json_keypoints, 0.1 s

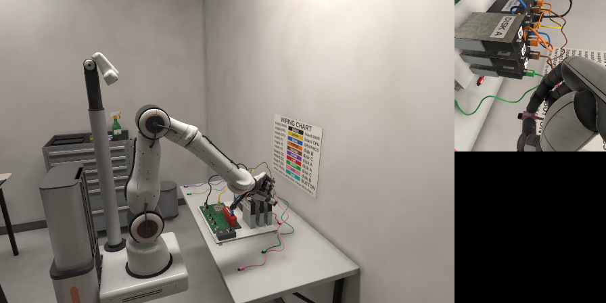R 648 112 210, 79 -16 -60, 21 98 2, 0, tips 24 50 154, 27 79 157, 9 64 89, -15 61 80, -31 59 72. Base. Camera 32 -931 814, 33 90 -29, 94 -34 -1
{"arm": {"points": [553.7, 130.6, 281.4, 645.9, 101.8, 209.5, 650.2, 121.5, 209.9], "thumb": [24.3, 50.2, 153.9], "index": [27.0, 79.2, 156.7], "middle": [9.2, 64.1, 88.8], "ring": [-14.7, 61.3, 79.7], "little": [-31.0, 59.1, 72.5]}, "base": [0.0, 0.0, 0.000]}

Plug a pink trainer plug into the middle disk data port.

{"arm": {"points": [548.2, 170.9, 261.0, 639.2, 149.6, 185.0, 641.8, 169.4, 185.2], "thumb": [26.6, 67.0, 146.4], "index": [29.4, 62.3, 147.1], "middle": [9.3, 63.3, 89.5], "ring": [-15.0, 61.8, 79.3], "little": [-30.3, 59.0, 72.5]}, "base": [-0.1, -0.2, 0.000]}
